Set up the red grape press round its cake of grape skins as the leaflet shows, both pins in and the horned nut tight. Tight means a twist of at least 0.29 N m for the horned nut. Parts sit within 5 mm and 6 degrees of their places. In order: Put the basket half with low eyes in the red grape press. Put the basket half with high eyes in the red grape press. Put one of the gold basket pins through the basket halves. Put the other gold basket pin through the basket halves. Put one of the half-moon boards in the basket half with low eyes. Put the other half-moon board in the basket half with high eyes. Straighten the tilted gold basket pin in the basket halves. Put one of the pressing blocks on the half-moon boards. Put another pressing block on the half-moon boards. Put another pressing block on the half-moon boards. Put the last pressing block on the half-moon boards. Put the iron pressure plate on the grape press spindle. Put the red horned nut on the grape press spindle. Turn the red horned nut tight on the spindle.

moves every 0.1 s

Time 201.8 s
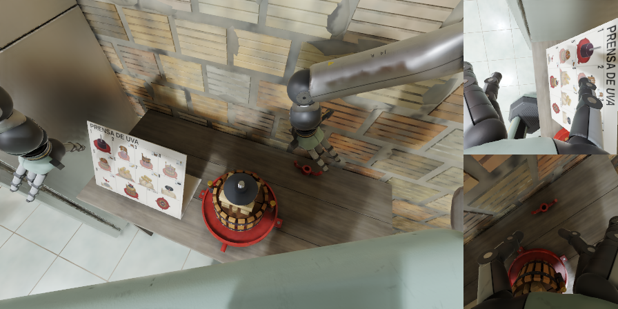C558 R563649357533591526562500422057t500462645i523603629m500537647r477600631e596540323 L375635327463590522551500586126t500576645i523398629m500426646r477399630e361539258

hold
hold
hold
hold
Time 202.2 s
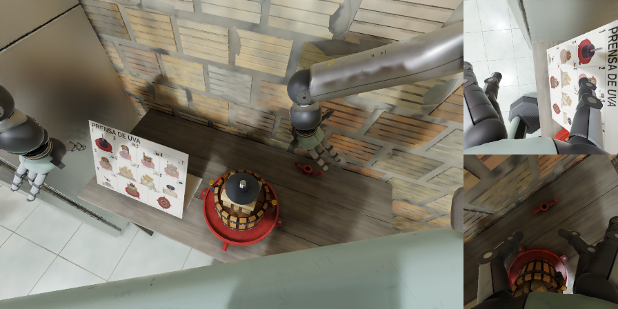C558 R564649357533591526562500422057t500462645i523603629m500537647r477600631e596540323 L375635328464591522551500586126t500576645i523398629m500426646r477399630e362539259

hold
hold
hold
R505508501501512507500t500496500m500503500
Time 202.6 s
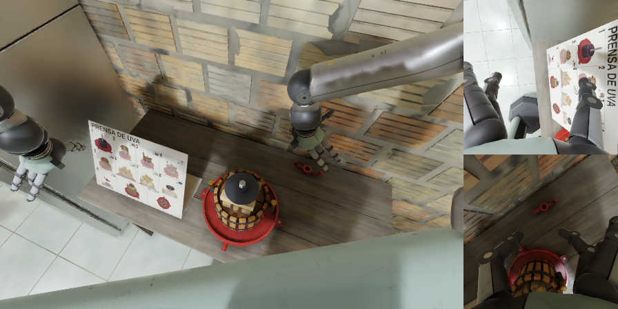C558 R564649357533591526562500422057t500462645i523603629m500537647r477600631e597540323 L375635328463591522551500586126t500576645i523398629m500426646r477399630e362539259

R510518503502524513500t500495500m500504500
R513523503502528515500
R512523504501528515500
R512523503500528514500
